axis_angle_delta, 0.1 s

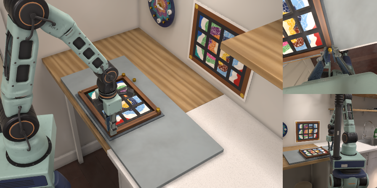R 311 128 62, 1 1 -100, 42 -91 -1, 15. Base. Camera 305 -756 1000, 11 75 -65, 99 -14 0

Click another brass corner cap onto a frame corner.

position: 0.0 -0.1 0.2; rotation: -0.82 0.38 -0.43 0.2; gripper: 0.0
base: 0.0 0.0 0.0
